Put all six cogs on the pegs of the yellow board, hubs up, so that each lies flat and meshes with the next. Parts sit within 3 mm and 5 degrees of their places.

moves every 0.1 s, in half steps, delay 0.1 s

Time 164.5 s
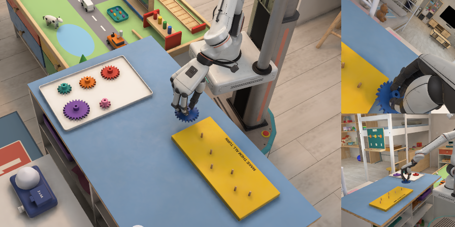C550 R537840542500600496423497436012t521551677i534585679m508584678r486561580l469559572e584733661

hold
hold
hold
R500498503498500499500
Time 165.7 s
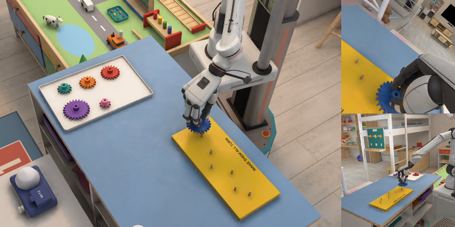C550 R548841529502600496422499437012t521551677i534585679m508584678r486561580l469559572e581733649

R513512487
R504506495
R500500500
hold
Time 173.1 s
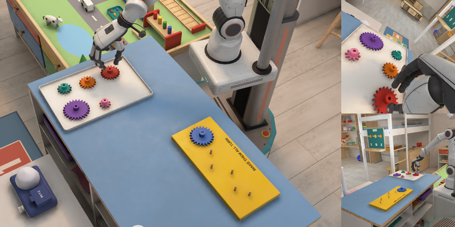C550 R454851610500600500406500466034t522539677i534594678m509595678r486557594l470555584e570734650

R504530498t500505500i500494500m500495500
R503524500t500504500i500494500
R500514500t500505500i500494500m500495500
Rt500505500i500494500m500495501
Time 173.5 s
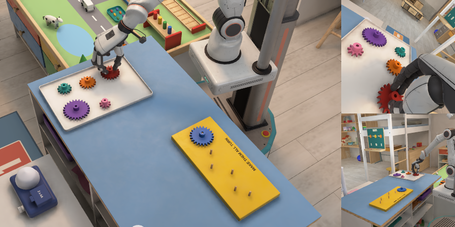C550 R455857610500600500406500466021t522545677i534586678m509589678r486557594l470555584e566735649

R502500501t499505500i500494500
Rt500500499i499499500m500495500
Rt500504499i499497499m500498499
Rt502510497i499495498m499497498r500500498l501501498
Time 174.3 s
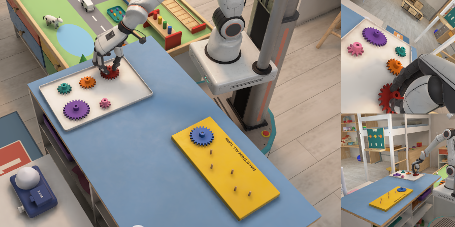C550 R455858610500600500406500466013t521549676i534583678m509584677r486557590l470556581e566735648

R502478501t502509498r500500496
R499462502r500501496l500501497
R500454500r500501496l500501497
R502456501
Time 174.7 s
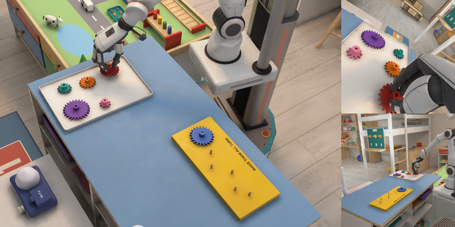C550 R455852610500600500406500466013t521549677i534583678m509584678r486558585l470558576e568734649

R502466501r499501496l500501497
R499482502
hold
R502498501r500502499l500501499
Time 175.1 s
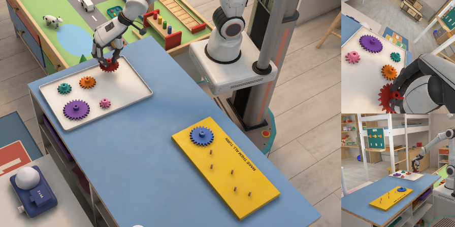C550 R455846610500600500406500466013t521549677i534583678m509584678r486559581l469559573e572734650

R502498501
R503496500
R511494489r499502499
R526492477
R541490461
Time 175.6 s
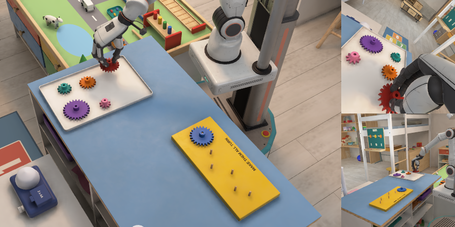C550 R456846609500600500406500466013t521549677i534583678m509584678r486561580l469560572e573734650

R552486449500498500500t503510497i499493498m500496498
R563482438500496500500t503511497i499492498
R574482428498494499500t503513496i498491497m500495498
R576484425498492499500
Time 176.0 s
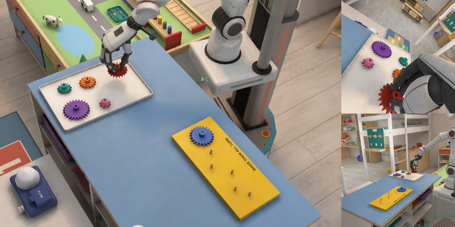C550 R466843598499600500406500465013t521549677i534583679m509584678r485561579l469560572e580733652

R576488425498490499500
R577494423498490499500
R578498422498488496500
R577500423498488496500
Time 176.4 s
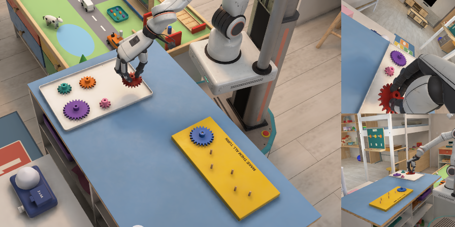C550 R483841582498600500409499459013t521549676i534583678m509584677r485561579l469560572e586733656

R577500423497488498500
R577500423497488498500
R580500423498488499500
R580500423498488499500
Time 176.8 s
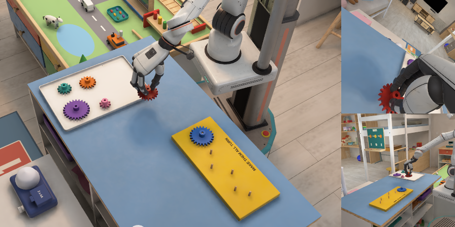C550 R499841565499600499412499452013t521549676i534583678m509584677r485561579l469560572e586733658

R577500423498486496500
R577500423498486496500
R577500423497488498500
R577500423497488498500
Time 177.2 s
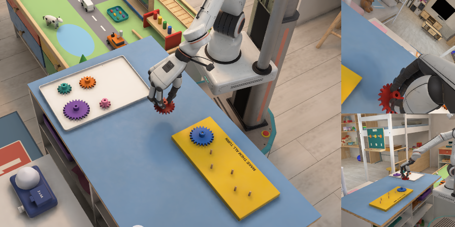C550 R516841548499600499417499444013t521549676i534583678m509584677r485561579l469560572e583733655

R576500425500490497500
R576500425500490497500
R577500423497490498500
R577500423497492498500
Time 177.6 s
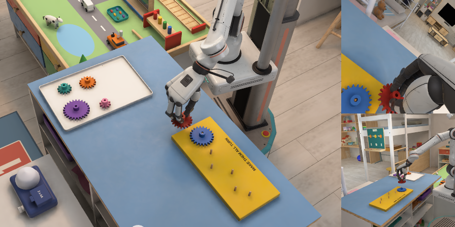C550 R533841531499600499422499438013t521549676i534583678m509584677r485561579l469560572e580733647

R575500426498492499500
R570502433
R563504438
R552508449
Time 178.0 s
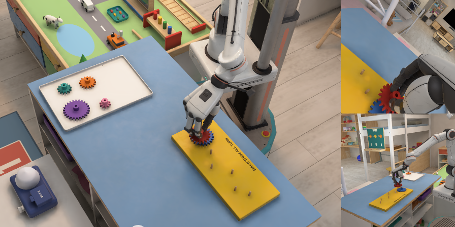C550 R550841515499600499425498434013t521549676i534583678m509584677r485561579l469560572e580735635

R539510462
R524510476
R513510487
R505506496
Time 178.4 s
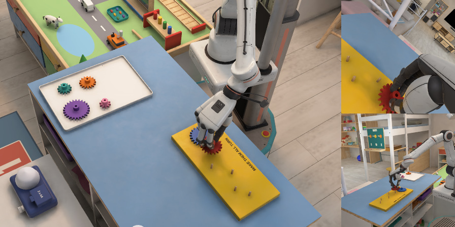C550 R559843505499600498425498434013t521549676i534583678m509584677r485561579l469560572e581737626

hold
R499498502498498499500
R499498502
hold
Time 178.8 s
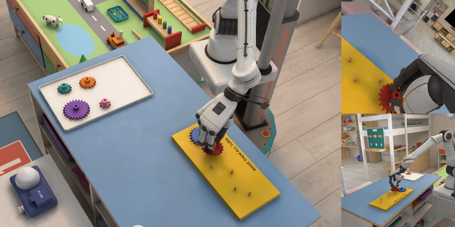C550 R559844505500600498425498434013t521549676i534583678m509584677r485561579l469560572e581737626

hold
hold
hold
R498496503
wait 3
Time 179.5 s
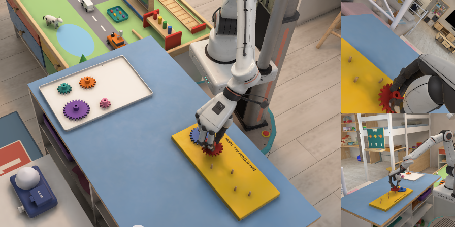C550 R559844505500600498425498433013t521549676i534583678m509584677r485561579l469560572e581737626

R500504503497500500500
R502508504
R502508504497500500500
R499506502
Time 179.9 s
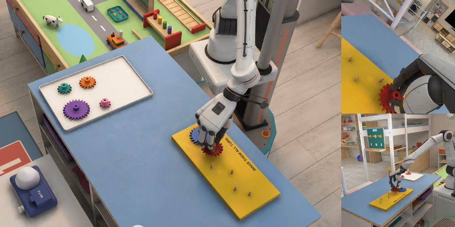C550 R559845505500600496425498433013t521549676i534583678m509584677r485561579l469560572e581737626

R499508502
R499514502
R502518501
R500520503
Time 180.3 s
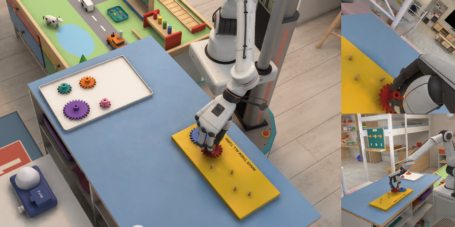C550 R559848505500600496425497433013t521549676i534583678m509584677r485561579l469560572e581737626

R500518503
R499516502
R499512502
R500508503
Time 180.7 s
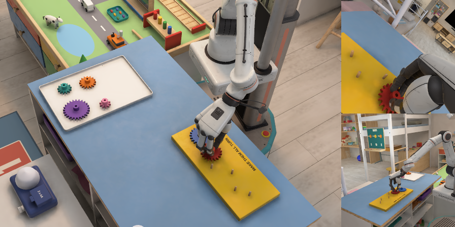C550 R559853505500600496425497433013t521549676i534583678m509584678r485561579l469560572e581738623

R500504503
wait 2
Rt501506498i499495498m500498499
R500498500t500499500i500499500m500499500
Ri500501500m500501500
R500496503t500499500i500502500m500502500
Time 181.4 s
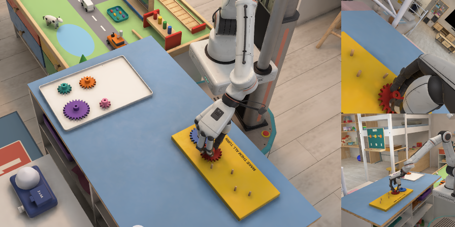C550 R559853505500600496425497433014t521549676i534583678m509584678r485561579l469560572e581738623

R500486503t500498500i500503500m500503500
R498472503t500497500i500503500m500503500
R487458507t500492500i499510499m500508500r500497504l501497503
R473452515t501491500i499511499m500509500r500498504l500498504
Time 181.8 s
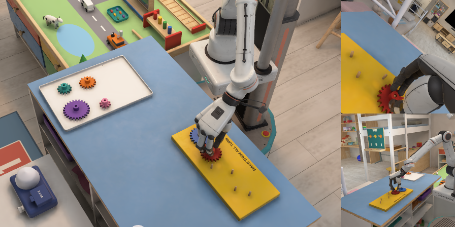C550 R559851505500600496425497433019t521546676i534586679m509587678r485561579l469560572e581738624

R449462526i500508500r500497509l501497508
R427478539500502500500i500503500r500500506l500499505
R411490550500506500500r500499504
R406496553500506500500t500499500r500500503l501500502
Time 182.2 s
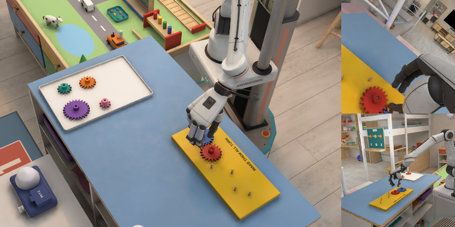C550 R549843510500600496425497434037t522538676i534597678m509596678r486558588l469556580e579736632

R403498554500508500500r500500503l501500502
R401498552502510501500r500500503l501500502
R404498552502510501500r500500503l500500502
R404498552502510501500l501500502
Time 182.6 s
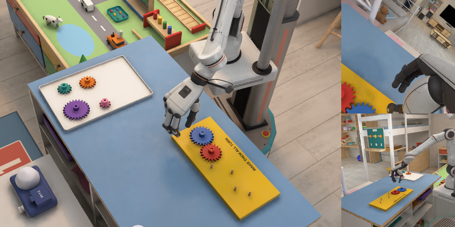C550 R528843521500600496422498438038t521537676i534596678m509596678r486558591l469556582e577734638

R401498552502512501500r500499502
R401498552502514501500l501499501
R403498554502512501500
R404498552500512503500
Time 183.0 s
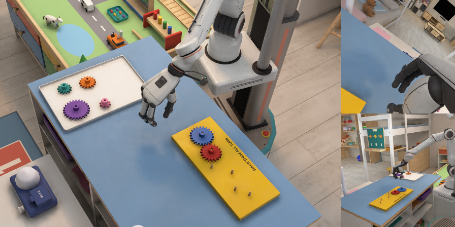C550 R506843533501600497417499445038t521537676i534596678m509596678r486557594l470556584e574734639

R404498552502514504500
R404498552503514502500
R403498554502512501500
R404498552502512501500
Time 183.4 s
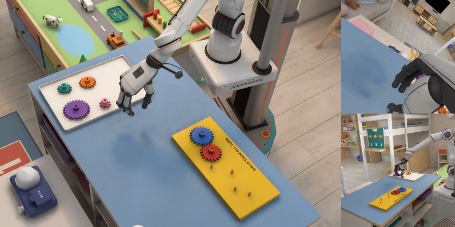C550 R485843544501600498412499453038t521537676i534596678m509596678r486557594l470555584e570735638

R401498552502512501500
R402498551502512501500
R403498554502512504500
R403498554502512504500
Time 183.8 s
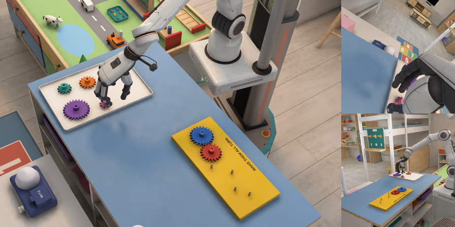C550 R464843555502600498408501461038t521537676i534597678m509596678r486557594l470555584e562737636

R404498552502512501500
R404498552502510501500
R404500552500510503500
R404504552500508503500
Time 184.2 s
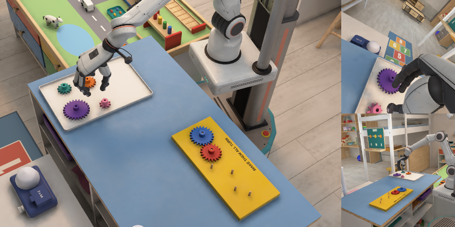C550 R442843567502600499405501468038t521537676i534597678m509596678r486557594l470555584e552740634

R405512551500506503500
R409518549500506503500
R420522544
R433520537
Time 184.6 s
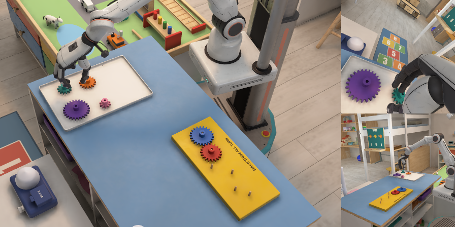C550 R421845578502600499404501473038t521537676i534597678m509596678r486557594l470555584e539746633

R452514526
R468508516
R487504507
hold
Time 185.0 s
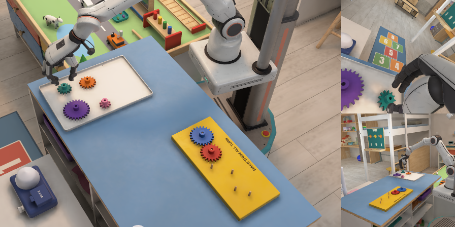C550 R409849584501600499404501474038t521537676i534597678m509596678r486557594l470555584e531752633

hold
hold
hold
hold
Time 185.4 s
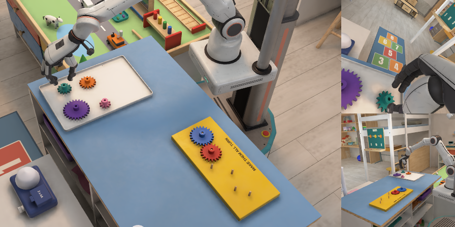C550 R409849584500600499404500474038t521537676i534597678m509596678r486557594l470555584e531752633

R503498500
hold
hold
hold
R503512500t500504500i500496500m500495500
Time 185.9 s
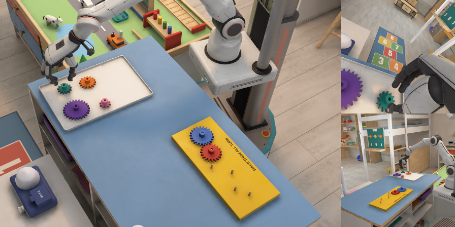C550 R409849584500600500404500474038t521537676i534597678m509596678r486557594l470555584e531752633

R503524500
R503532500t500504500i500496500m500495500
R502528501t500504500i500495500m500495500
R502522501m500495500
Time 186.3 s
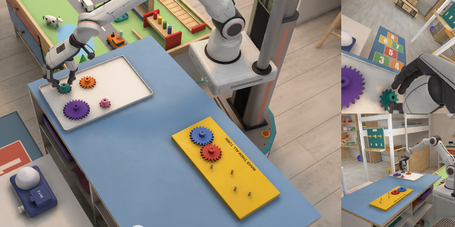C550 R410855584501600500404500474029t522541676i534592678m509591678r486557594l470555584e530753633

R503512502t500503500i500495500m500495500
Rt500503500i500495500m500495500
R502500501t500504500i500495500m500495500
Rt499504500i500495500m500495500
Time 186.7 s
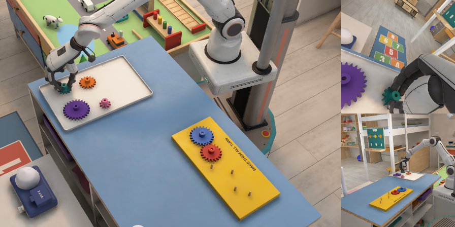C550 R410857584500600500404500474019t522545676i534586678m509584678r486557594l470555584e529753632

Rt499499500i500495500m500498500
Rt500503499i500499499m500499499
Rt501508498i499498499m500497498r500501497l500501498
Rt502512497i499498499m500496498r500500496l501501496
